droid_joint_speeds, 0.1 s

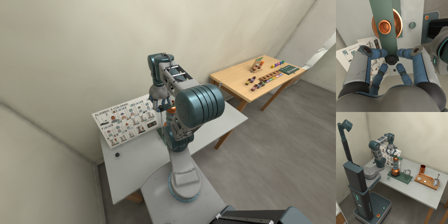R joints 20 -13 -24 123 0 81 -131, 432 -79 362, 0 0 -100, -57 82 0, 42, tips 0 -30 157, 31 0 158, 0 31 158, -30 0 158. Torso joints 586. Base. Camera 8 123 837, 57 -34 -75, -51 -86 0

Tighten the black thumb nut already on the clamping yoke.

[0.00, 0.00, 0.00, 0.00, 0.00, 0.00, 0.00, 0.74, 0.000, 0.000, 0.000, -0.009, 0.000, 0.000, 0.000, -0.009, 0.000, 0.009, 0.000, 0.000, 0.000, 0.000, 0.000, 0.00]
